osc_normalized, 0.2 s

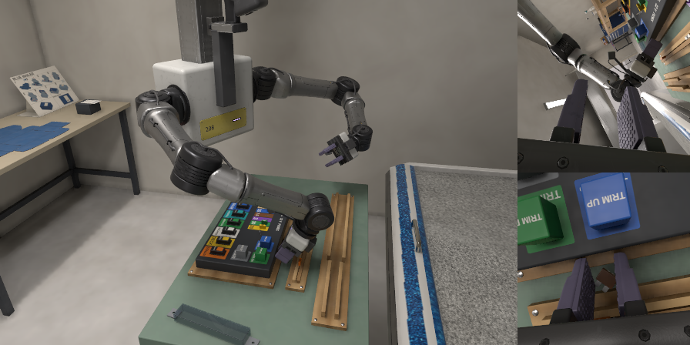R 509 -162 28, -44 -23 -87, -46 89 0, 23. L 407 171 179, -11 -98 -14, 64 4 -77, 33. Base. Camera 1081 -819 705, -64 63 -44, 71 70 -2

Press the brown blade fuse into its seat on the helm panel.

[0.014, -0.145, 0.170, 0.011, -0.017, -0.144, 1.00, 0.000, 0.000, 0.000, 0.000, 0.000, 0.000, 0.31, 0.000, 0.000, 0.000]
